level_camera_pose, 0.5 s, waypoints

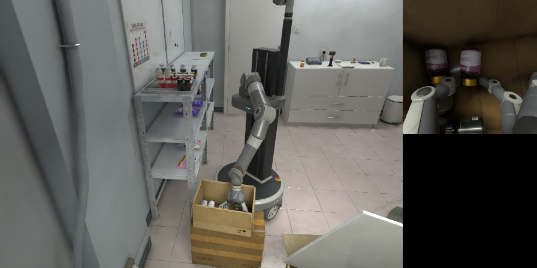R 183 1161 1126, -5 94 -35, -91 11 41, 40, tips 0 -33 176, 30 125 156, 0 31 178, -30 125 157. Base. Camera 1577, -1 46 89, 100 3 0
R546790532495594465409511541040t500500500i500500500m500500500r500500500 B500500500

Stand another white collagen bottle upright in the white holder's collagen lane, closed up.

R546793531495594465409511541036t500504500i500501500m500497500r500499500
